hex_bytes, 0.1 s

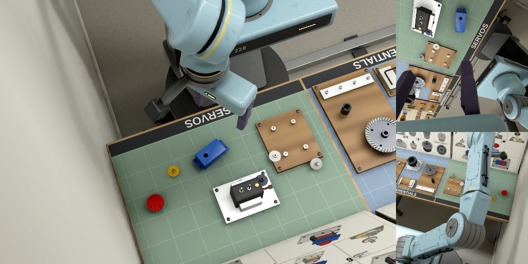R -17 705 379, -4 100 -1, -83 -3 56, 66. Camera 965, -3 91 42, 100 4 0

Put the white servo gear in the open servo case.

75679183A7FC83E81D9A8
